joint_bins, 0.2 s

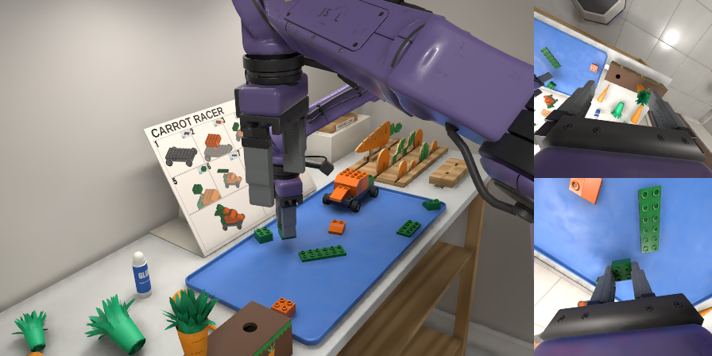R joints 105 10 61 68 -41 -86 37, 584 -43 54, 1 -1 -100, -61 79 -1, 31. L joints 156 54 48 99 -10 -126 79, 444 302 329, 0 0 -100, 0 100 0, 94. Torso joints 658. Camera 217 820 574, 39 -83 -40, -91 -41 -5

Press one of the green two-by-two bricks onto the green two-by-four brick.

137 154 130 153 125 122 115 1 128 127 128 127 129 127 128 255 127
